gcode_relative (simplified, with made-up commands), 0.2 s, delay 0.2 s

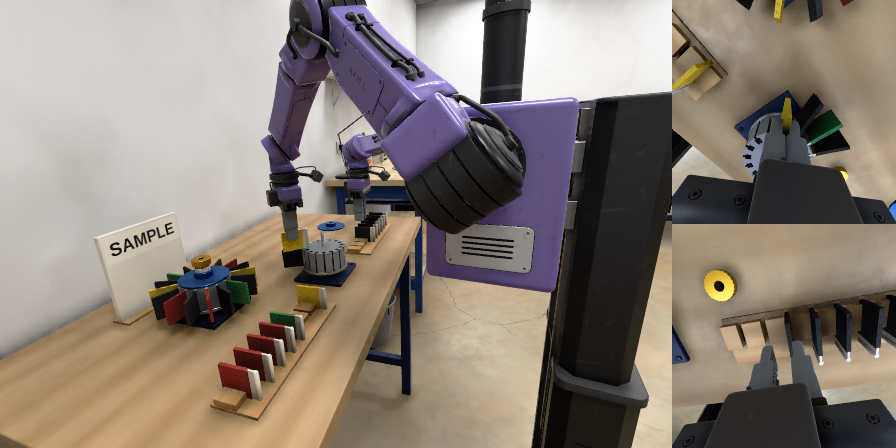R 453 -299 946, 1 1 -100, 15 -99 -1, 19. L 496 11 982, -1 0 -100, 79 -62 -1, 5. Base. Camera 13 627 1231, 48 -83 -29, -88 -48 -7

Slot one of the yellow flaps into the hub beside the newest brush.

T2 G91 G1 X0.0 Y0.0 Z-0.4 A-0.1 B-0.2 C-0.1 S0.0
